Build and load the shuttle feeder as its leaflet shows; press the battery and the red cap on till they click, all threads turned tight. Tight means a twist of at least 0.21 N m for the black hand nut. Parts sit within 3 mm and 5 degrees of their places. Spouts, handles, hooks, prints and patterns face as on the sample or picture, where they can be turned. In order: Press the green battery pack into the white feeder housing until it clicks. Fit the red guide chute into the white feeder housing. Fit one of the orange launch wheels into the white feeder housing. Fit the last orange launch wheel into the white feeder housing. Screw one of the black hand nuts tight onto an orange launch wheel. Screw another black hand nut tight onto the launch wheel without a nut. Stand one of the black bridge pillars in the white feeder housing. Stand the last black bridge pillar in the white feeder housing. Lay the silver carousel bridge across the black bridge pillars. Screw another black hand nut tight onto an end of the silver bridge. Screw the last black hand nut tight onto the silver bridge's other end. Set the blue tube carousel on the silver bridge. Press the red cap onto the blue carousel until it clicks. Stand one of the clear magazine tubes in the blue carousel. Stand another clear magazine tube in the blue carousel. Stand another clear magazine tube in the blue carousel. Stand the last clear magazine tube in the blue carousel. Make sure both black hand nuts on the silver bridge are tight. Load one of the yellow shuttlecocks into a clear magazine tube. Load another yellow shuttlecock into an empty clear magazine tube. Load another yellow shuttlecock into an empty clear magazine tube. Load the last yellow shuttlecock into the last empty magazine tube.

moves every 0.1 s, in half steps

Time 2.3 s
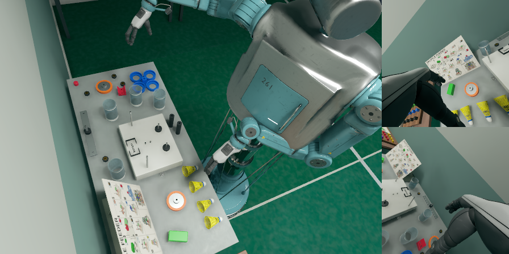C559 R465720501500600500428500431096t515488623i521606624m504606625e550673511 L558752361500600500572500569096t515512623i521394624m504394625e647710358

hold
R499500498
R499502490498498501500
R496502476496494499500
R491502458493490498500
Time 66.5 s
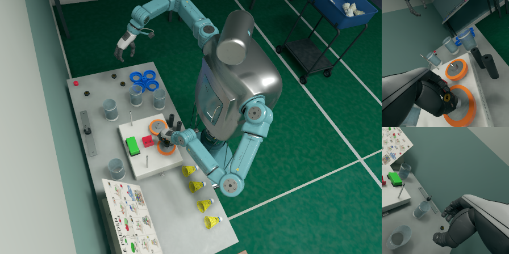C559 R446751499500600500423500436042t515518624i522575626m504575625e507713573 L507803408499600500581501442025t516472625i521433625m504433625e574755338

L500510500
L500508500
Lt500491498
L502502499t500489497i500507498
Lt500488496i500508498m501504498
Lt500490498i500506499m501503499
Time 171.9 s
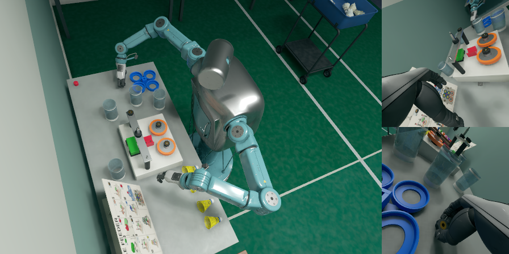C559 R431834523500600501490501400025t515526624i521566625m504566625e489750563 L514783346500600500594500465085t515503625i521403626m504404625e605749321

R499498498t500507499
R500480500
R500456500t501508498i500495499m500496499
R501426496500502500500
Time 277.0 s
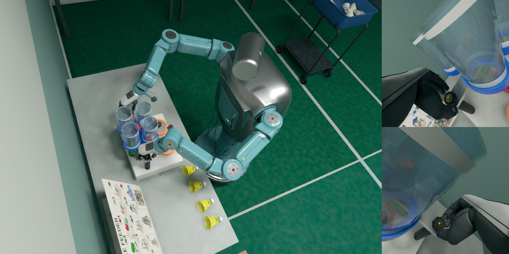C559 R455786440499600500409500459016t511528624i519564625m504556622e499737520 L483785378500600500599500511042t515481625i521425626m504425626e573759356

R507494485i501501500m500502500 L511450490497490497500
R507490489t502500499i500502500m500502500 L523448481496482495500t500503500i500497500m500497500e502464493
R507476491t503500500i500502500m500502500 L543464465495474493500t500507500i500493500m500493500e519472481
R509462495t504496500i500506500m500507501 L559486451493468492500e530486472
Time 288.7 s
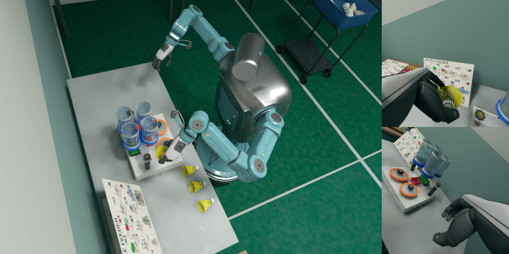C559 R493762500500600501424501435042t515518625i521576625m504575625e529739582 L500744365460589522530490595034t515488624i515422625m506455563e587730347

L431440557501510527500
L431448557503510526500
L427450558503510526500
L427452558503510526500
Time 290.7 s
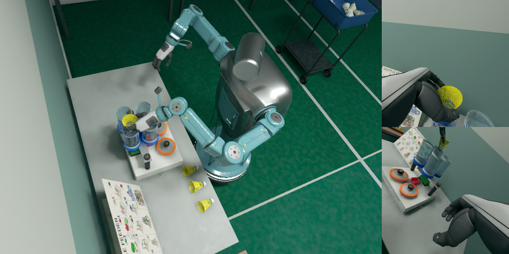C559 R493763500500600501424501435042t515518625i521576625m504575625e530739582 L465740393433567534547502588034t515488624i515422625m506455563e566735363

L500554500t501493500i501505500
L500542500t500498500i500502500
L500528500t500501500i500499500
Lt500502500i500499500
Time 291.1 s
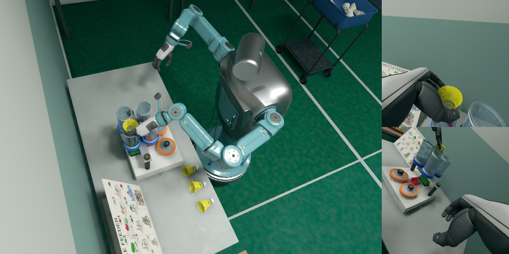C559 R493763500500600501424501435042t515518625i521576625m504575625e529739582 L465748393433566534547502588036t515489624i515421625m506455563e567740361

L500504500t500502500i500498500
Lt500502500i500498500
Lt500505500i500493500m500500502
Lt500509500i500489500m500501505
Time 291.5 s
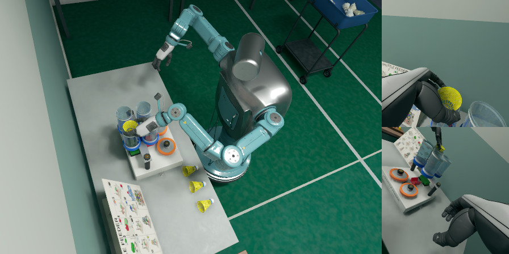C559 R493763500500600501424501435042t515518625i521576625m504575625e529739582 L465748393433567534547502588043t515493625i515416625m506455564e567740361

Lt500506500i500491500m500500506
Lm500500506
Lm500500506
Lm500501505
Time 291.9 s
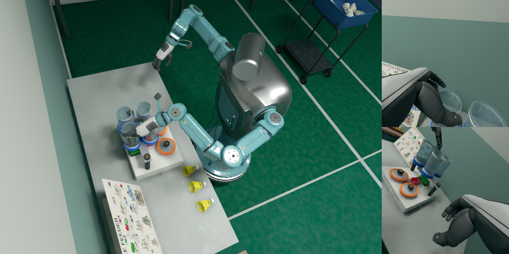C559 R493763500500600501424501435042t515518625i521576625m504575625e529739582 L465748393433567534547502588050t515498625i515409625m506456572e567740361

L500500500499498496500t500504500i500496500
L499502498499496490500
L497506499497496486500t500497500i500504500
L497514499497498491500t500496500i500504500
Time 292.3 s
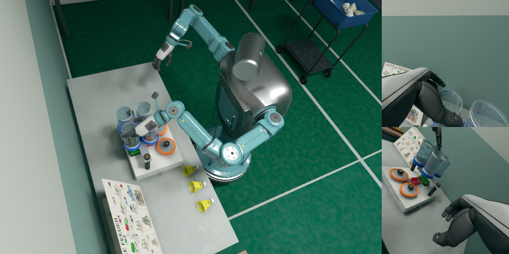C559 R493763500500600501424501435042t515518625i521576625m504575625e529739582 L465749393437572531545500589051t515499625i515409626m506457574e566739363

L500518500i500504500
L500516500t500496500i500504500
L497510499501500497500t500496500
L496506499501500496500t501500500i501500500
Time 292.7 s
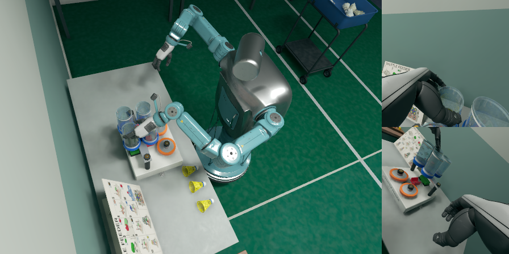C559 R493763500500600501424501435042t515518625i521576625m504575625e529739582 L465752392439573531545500589046t515496624i515412625m506457574e565740363

L495504498502500495500t500497500i500503500m500500499
L494502489509500497500t500493500i500508500m500500497
L500500483513500502500t500490500i500510500
L515500488508498512500m500500497
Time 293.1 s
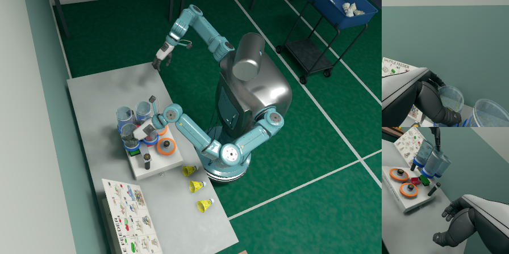C559 R493763500500600501424501435042t515518625i521576625m504575625e529739582 L465752390439571536545494589045t515495624i515413625m506457571e565740363

L524502502499498520500t501488500i501511500m500500497
L518502519484500514500t500488500m500500497e510502488
L504500528476500504500m500500497
L485498524479500488500m500500497
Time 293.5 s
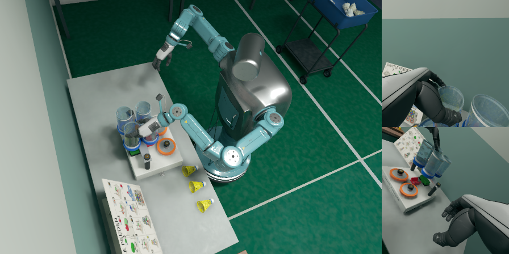C559 R493763500500600501424501435042t515518625i521576625m504575625e529739582 L467752394434570527545508589045t516495625i515413625m506457568e567741360

L473500514490500478500
L473500495505500477500m500500497
L481502481515500484500
L499506479516500498500
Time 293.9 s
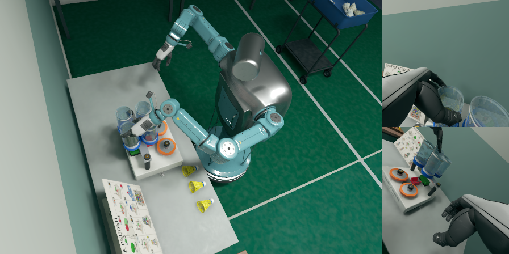C559 R493763500500600501424501435042t515518625i521576625m504575625e529739582 L463752393444577531545497589045t516494624i516413625m506457564e562737367

L514506485513498512500t499489500m500499498
L515506495502498512500
L508504506494500506500
L503504508
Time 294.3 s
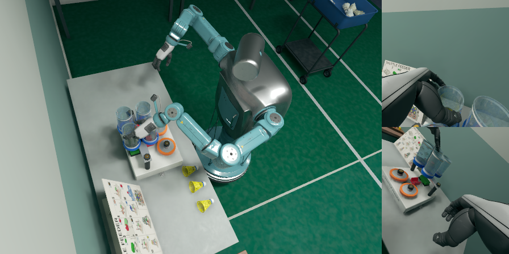C559 R493763500500600501424501435042t515518625i521576625m504575625e529739582 L465752392438572531545500589045t516494624i516413625m506456563e565740363

L499504504498500501500
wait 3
L500502500t498492500i500508500
L500500500t500498500i500502500
Lt500501500i500499500
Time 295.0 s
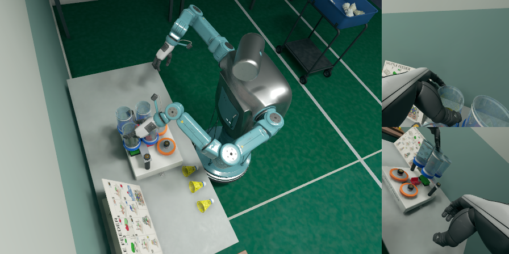C559 R493763500500600501424501435042t515518625i521576625m504575625e529739582 L465752393438572531545500589046t516495624i516413625m506456563e565740363

L498494501t500501500i500499500
L498476501t500502500i500498500
L502456499499500498500t500502500i500498500e498470507
L511434496497494491500t500506500i500493500m500501502e497450516
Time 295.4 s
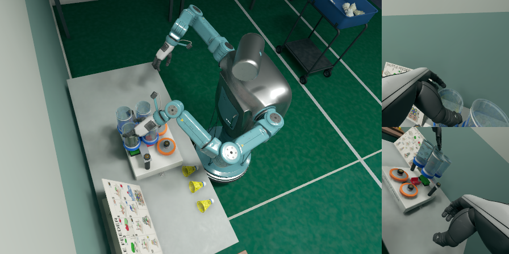C559 R493763500500600501424501435042t515518625i521576625m504575625e529739582 L465748393439573531545500589049t516497624i516411625m506456563e565737364

L524424491494488483500t499499500i500499500m500500506e496436525
L551444482492486477500m500501508
L577478470493486475500i500503500m500501507
L588514462494484472500m500500505
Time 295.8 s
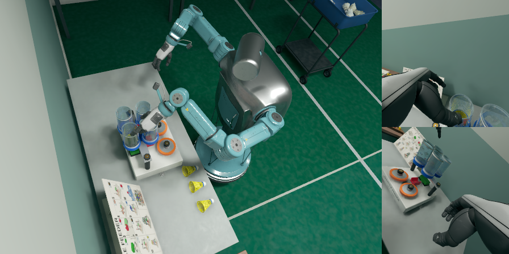C559 R493763500500600501424501435042t515518625i521576625m504575625e529739582 L474737389446581523537498593049t516497624i516409625m506457569e566727365

L590536461494484470500m500500503
L589550464496484470500e534498464
L585558463496484470500m500500501e541482466
L583564464497482469500e543470472
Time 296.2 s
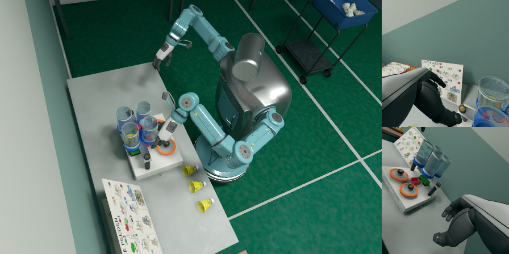C559 R493763500500600501424501435042t515518625i521576625m504575625e529739582 L496747380464592513524495597048t515496624i515410625m506457573e574726357

L579570465499482468500e542472474
Re500500500 L577572466499484468500m500500501e539474479
L575574467501484468500e535476485
L573574467502482470500e534476488
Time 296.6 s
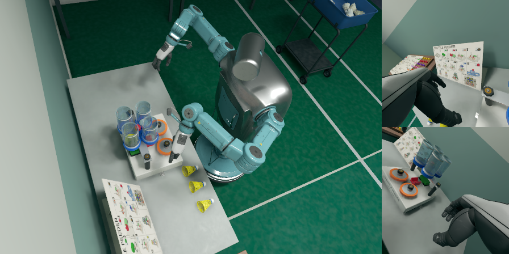C559 R493763500500600501424501435042t515518625i521576625m504575625e529739582 L513762373485598509510492599048t515496624i515410625m506457574e583720353

L570576469502482470500e525480493
L568578469504484469500e522492490
L568582469506484470500e514516485
L565584468506484470500e510534480
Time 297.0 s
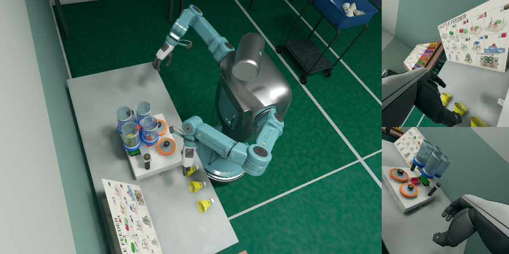C559 R493763500500600501424501435042t515518625i521576625m504575625e529739582 L529779366505599512495489599048t515496624i515410625m506457574e588719350

L561586469506484470500e504540482
L558590471507482472500e501542485
L554592472509482471500
L546596475510484473500
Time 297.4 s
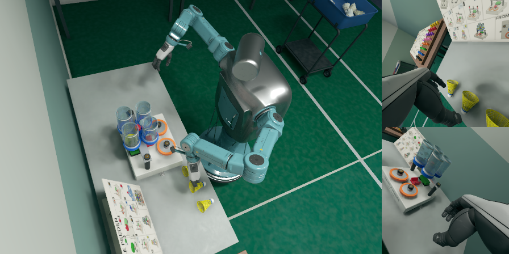C559 R493763500500600501424501435042t515518625i521576625m504575625e529739582 L541796361522596518481486597048t515496624i515410625m506457574e589728346

L535594479510486475500
L519578487508488480500
L505556496506492487500
L500528500
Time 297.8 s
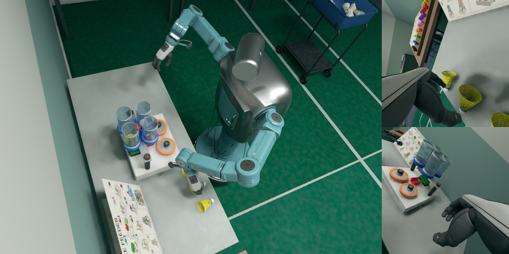C559 R493763500500600501424501435042t515518625i521576625m504575625e529739582 L548815357536589528468484593048t515496624i515410625m506457574e585738346

L500508500
L500500500500500500500
hold
hold
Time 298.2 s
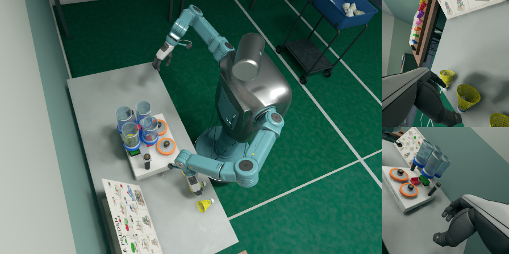C559 R493763500500600501424501435042t515518625i521576625m504575625e529739582 L548816357537588529468483593048t515496624i515410625m506457574e585739346

L496510501500498500500
L492522501
L490532501
L488536502e483514511
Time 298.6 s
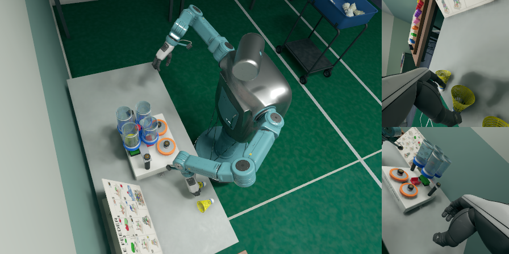C559 R493763500500600501424501435042t515518625i521576625m504575625e529739582 L547822358537588529467483593048t515496624i515410625m506457574e583742347

L491538503e481514511
L489534504t500498500i500503500
L490530501t500495500i500505500
L492522501t500498500i500502500
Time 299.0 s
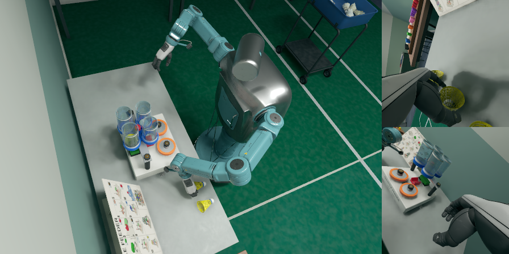C559 R493763500500600501424501435042t515518625i521576625m504575625e529739582 L544829358537588529467483593044t515493624i516413625m506457574e579745350

Lt500493500i500506500m500500498
Lt499500500i500501500m500499500
L500500500t500496500i500505500m500500499
Lt500499500i500502500m500500501
Lt500496500i499505500
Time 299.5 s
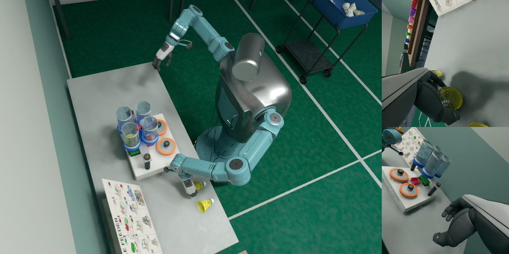C559 R493763500500600501424501435042t515518625i521576625m504575625e529739582 L544829358537588529467483593039t515491624i516417626m506456574e579746350

Lt500499500i500502500
Lt500495500i500505500m500500498
Lt501493500i501507500m500500497
Lm500500497
Lt501492499i501508499m500500497
Lm500500497
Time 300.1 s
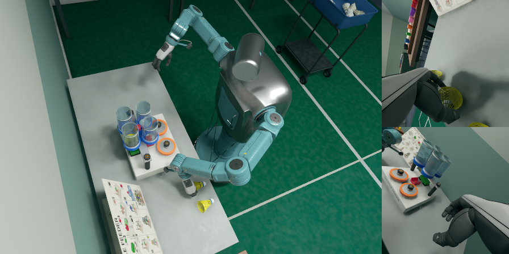C559 R493763500500600501424501435042t515518625i521576625m504575625e529739582 L544829358537588529467483593036t515489624i515419625m506456570e579746350

Lt500492499m500500497
Lm500500497
hold
L500488500499500503500t500492500m500500497
L500468500
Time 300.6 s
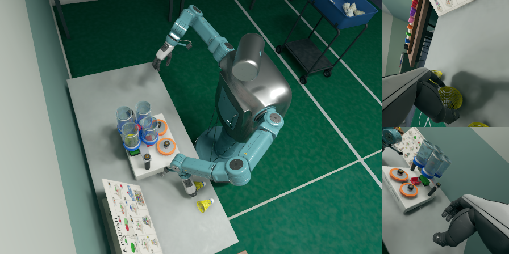C559 R493763500500600501424501435042t515518625i521576625m504575625e529739582 L544829358536589529467483593036t515489624i516419625m506456566e579745350

L499442503496502508500m500500497
L496420506495506515500
L489402510492510520500e530440489
L484396514490510520500m500499499e528438494
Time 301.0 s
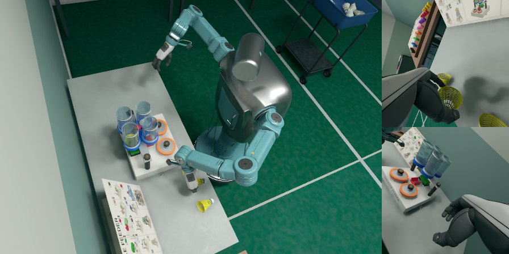C559 R493763500500600501424501435042t515518625i521576625m504575625e529739582 L543812359528593523473484595036t515489624i516419625m506456564e585736347

L477394519491510522500e522440501
L471398521493510522500e517446505
L466400525493510522500e510450511
L463402528493510522500e504452516
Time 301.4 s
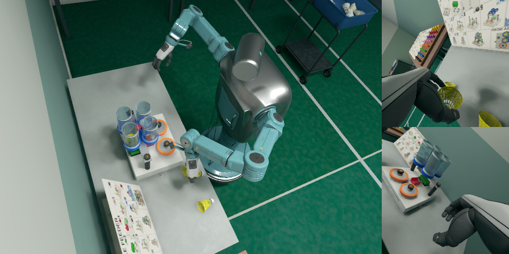C559 R493763500500600501424501435042t515518625i521576625m504575625e529739582 L536790363513598516482487598037t515489624i516419625m506455563e588724348

L458404530494510524500e498446524
L454406531494510524500e496440531
L452410532495510523500e496446531
L449414535495510523500e492458531
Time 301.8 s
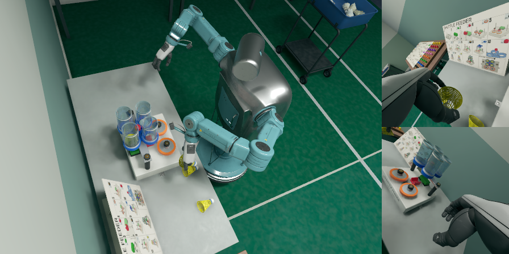C559 R493763500500600501424501435042t515518625i521576625m504575625e529739582 L526770370497599511492489599037t515489624i516419625m506455563e588712354

L445416537496510525500e489466529
L443418537496510525500e486468533
L442420540496510525500e485468535
L438422541498510524500
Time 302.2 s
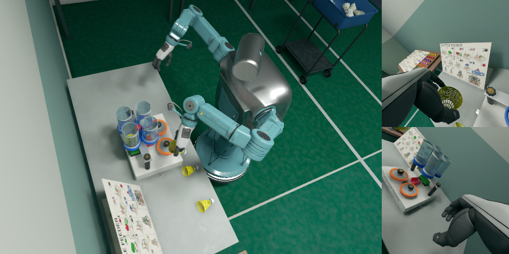C559 R493763500500600501424501435042t515518625i521576625m504575625e529739582 L513752378480598509501492600037t515489624i516419625m506455563e585705361

L436426542499510526500
L435430543499510526500
L433432543499510526500
L429434545499510526500
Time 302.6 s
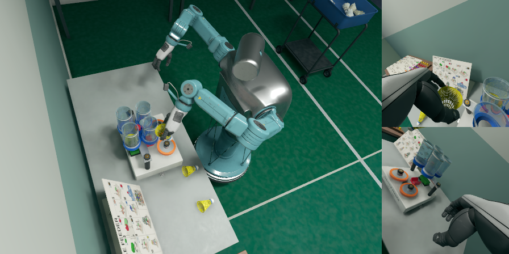C559 R493763500500600501424501435042t515518625i521576625m504575625e529739582 L498736387463592510510494599037t515489624i516419625m506455563e580701369

L428438547499510526500
L426444548501510525500
L424448549501510525500
L420454550501510527500
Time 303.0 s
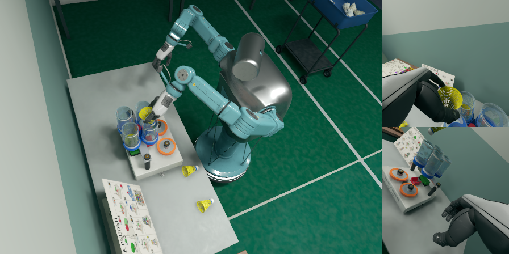C559 R493763500500600501424501436042t515518625i521576625m504575625e529739582 L481723398448584513518496598037t515489624i516419625m506455563e572700380

L417466553503512526500
L413480554503512526500
L419504548502510525500
L432534541504508524500e473528525
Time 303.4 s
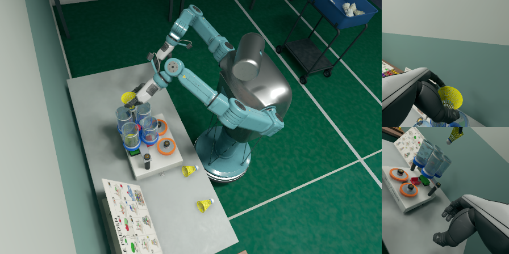C559 R493763500500600501424501435042t515518625i521576625m504575625e529739582 L463718409434573519527499596037t515489624i516419625m506455563e563704392

L453550528503506520500
L477552513504506516500
L492538503501504510500
L499520498501502504500
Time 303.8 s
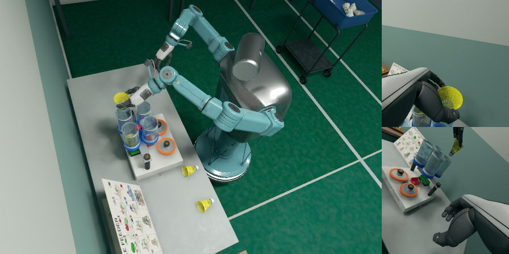C559 R493763500500600501424501435042t515518625i521576625m504575625e529739582 L456728413427564524531500595037t515489624i516419625m506455563e561709390

hold
hold
hold
L502506499501498497500
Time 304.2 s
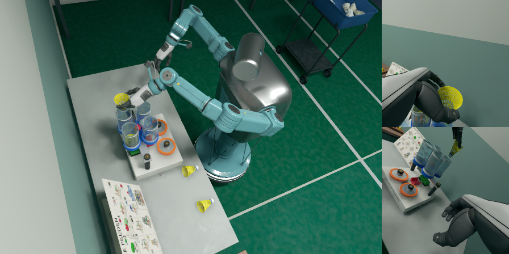C559 R493763500500600501424501435042t515518625i521576625m504575625e529739582 L456728413427564524531500595037t515489624i516419625m506455563e561709389

L502514499505496496500
L501522502
L500528500
L499542498
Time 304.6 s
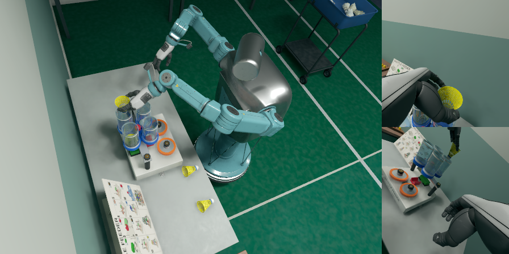C559 R493763500500600501424501435042t515518625i521576625m504575625e529739582 L456734413428565524529497596037t515489624i516419625m506455563e560711389

L500552500e497512491
L500556500
L500552500t501494500i500506500
L500542500t500498500i500502500
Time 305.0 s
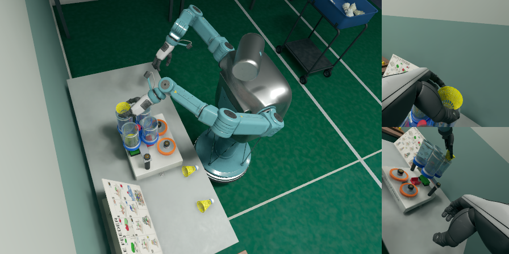C559 R493763500500600501424501435042t515518625i521576625m504575625e529739582 L456745413428565524530497595037t515489624i515419625m506455563e559714387

L500526500t500501500i500499500
L500514500t500501500i500499500
Lt500502500i500498500
Lt500502500i500498500
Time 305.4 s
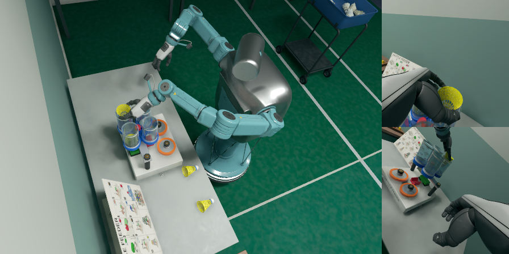C559 R493763500500600501424501435042t515518625i521576625m504575625e529739582 L456748413428565524530497595040t515491624i515417625m506455563e559716386

Lt500506500i500494500m500500502
Lt500506500i500492500m500501506
Li500494500m500502507
Lm500501507
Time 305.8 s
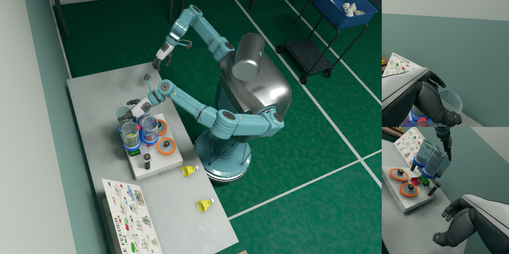C559 R493763500500600501424501435042t515518625i521576625m504575625e529739582 L456748413428565524530497595049t515497624i515409625m506457569e559716386

Lm500500505
L500500500496500495500t500505500i500496500m500499504
L498504501491500486500
L497508503490500484500t500495500i500505500
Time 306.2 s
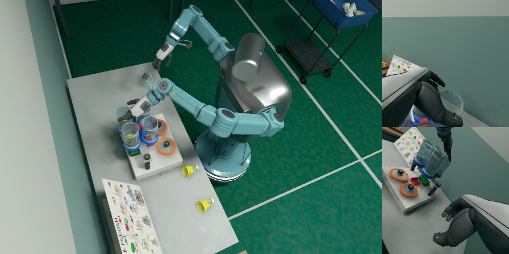C559 R493763500500600501424501435042t515518625i521576625m504575625e529739582 L456748413432570522529499596055t515501624i515406625m506456574e558716388

L499516503t500495500i500505500
L500518500i500505500
L499514498t500496500i500503500
L501510502497500499500i500504500
